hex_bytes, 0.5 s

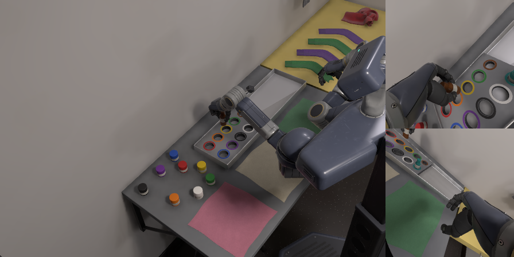R 469 1227 1377, 0 100 0, -79 0 62, 46, tips 15 16 124, 24 77 125, 7 77 125, -10 40 66, -22 39 59. L -3 1282 1279, 1 100 0, 57 0 -82, 20, tips 15 -27 124, 24 -61 125, 6 -64 125, -10 -42 56, -22 -41 51. Base. Camera 2207, -8 72 69, 99 11 0

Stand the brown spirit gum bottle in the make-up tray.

7FC7FF80180080080083D800800800800800800800800800800800800800800800BFD6D08147FE80890EF0E800800800800800800800800800800800800800800800800800800
